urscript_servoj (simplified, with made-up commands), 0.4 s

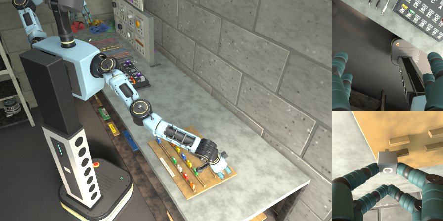R joints 122 125 -103 35 97 -66 -143, 47 -843 910, 45 -29 -84, 65 76 9, 20, tips 18 -18 129, 19 18 130, -19 5 126, -19 -5 126. L joints 153 53 -122 98 -52 107 -50, 401 269 1262, 0 0 -100, 0 -100 0, 112, tips 19 66 131, 19 -66 131, -19 -66 131, -19 66 131. Torso joints 732. Base. Camera -716 -982 1828, 68 39 -63, 50 -86 1
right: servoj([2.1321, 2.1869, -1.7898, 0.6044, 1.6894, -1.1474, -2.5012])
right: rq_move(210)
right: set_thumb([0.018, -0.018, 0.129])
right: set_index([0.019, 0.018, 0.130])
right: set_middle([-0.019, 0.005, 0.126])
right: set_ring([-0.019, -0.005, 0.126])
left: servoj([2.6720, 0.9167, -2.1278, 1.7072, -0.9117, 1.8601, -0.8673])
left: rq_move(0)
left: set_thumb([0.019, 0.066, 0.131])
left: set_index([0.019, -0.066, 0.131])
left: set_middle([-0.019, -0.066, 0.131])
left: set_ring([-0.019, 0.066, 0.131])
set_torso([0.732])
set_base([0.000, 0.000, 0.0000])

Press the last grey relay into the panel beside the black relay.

right: servoj([1.9716, 2.2176, -1.6377, 0.7457, 1.6840, -1.2200, -2.3870])
right: rq_move(244)
right: set_thumb([0.018, 0.006, 0.118])
right: set_index([0.019, -0.019, 0.108])
right: set_middle([-0.019, -0.018, 0.110])
right: set_ring([-0.019, 0.018, 0.110])
